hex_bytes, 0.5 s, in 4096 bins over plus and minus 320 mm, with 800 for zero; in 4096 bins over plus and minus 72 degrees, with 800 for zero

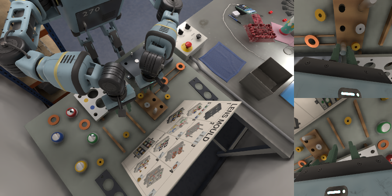R -57 608 198, 11 98 -18, -87 0 -49, 35. L 45 652 325, 0 100 0, -87 0 -49, 21. Base. Camera 712, 6 92 39, 100 -6 0

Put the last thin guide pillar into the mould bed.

81C7BA7FE800800800ADF7BD7CE721800800800E82800800800
